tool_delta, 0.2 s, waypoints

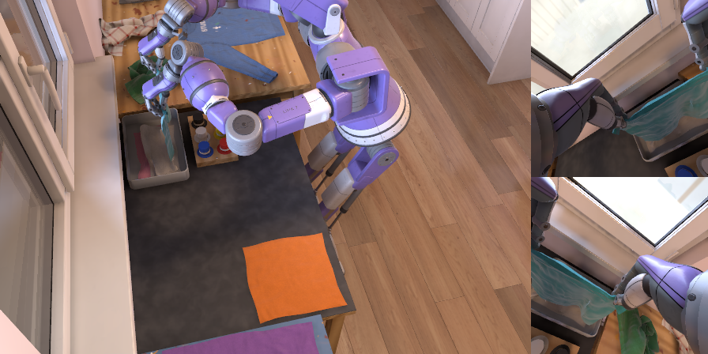R -361 1119 1344, -1 100 0, -98 0 -20, 0, tips 13 38 125, 21 47 125, 4 48 125, -13 47 122. L -324 1120 1168, 0 100 0, 98 0 21, 0, tips 14 -38 126, 21 -49 125, 4 -47 125, -13 -47 122. Base. Camera 1392, 0 78 63, 100 1 0

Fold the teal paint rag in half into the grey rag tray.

R500498507t508545473i496476486m501487492r500500500 L500502506t508453471i497526485m502514491r500499500 B500500500
